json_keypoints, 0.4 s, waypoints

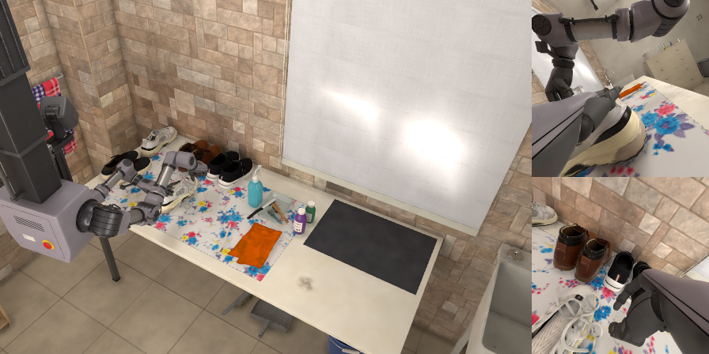R 708 -211 881, 0 15 -99, 97 -25 -4, 9, tips 15 28 125, 22 62 126, 5 43 74, -11 40 66, -27 38 59. L 552 -58 787, -14 -49 -86, -5 87 -48, 32, tips 55 -104 74, 31 -149 90, 5 -153 102, -20 -145 97, -45 -127 79. Base. Camera -801 -1124 2333, 73 25 -64, 35 -94 2
{"right": {"points": [707.7, -228.9, 999.8, 693.2, -207.8, 881.7, 721.8, -215.1, 880.5], "thumb": [14.6, 28.4, 124.6], "index": [21.8, 62.3, 125.7], "middle": [5.0, 43.5, 74.3], "ring": [-11.3, 40.0, 66.1], "little": [-27.1, 38.1, 59.1]}, "left": {"points": [568.5, 0.0, 890.6, 550.6, -35.7, 774.4, 553.0, -81.1, 799.6], "thumb": [54.9, -104.1, 74.2], "index": [31.0, -148.8, 89.6], "middle": [5.0, -153.4, 102.2], "ring": [-20.1, -144.7, 97.4], "little": [-45.5, -127.0, 78.5]}, "base": [0.0, 0.0, 0.000]}

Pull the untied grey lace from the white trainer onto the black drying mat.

{"right": {"points": [705.2, -217.2, 957.8, 697.0, -196.0, 839.4, 717.9, -204.3, 838.6], "thumb": [15.2, 31.4, 124.3], "index": [21.6, 60.6, 126.5], "middle": [5.0, 44.5, 74.3], "ring": [-11.4, 39.7, 65.8], "little": [-27.1, 37.1, 59.1]}, "left": {"points": [564.3, -4.0, 879.1, 543.7, -39.7, 764.8, 545.8, -73.1, 780.9], "thumb": [46.9, -107.1, 74.2], "index": [22.1, -145.9, 90.5], "middle": [5.0, -153.2, 102.6], "ring": [-10.1, -128.4, 112.3], "little": [-42.4, -128.0, 74.6]}, "base": [0.0, 0.1, 0.000]}
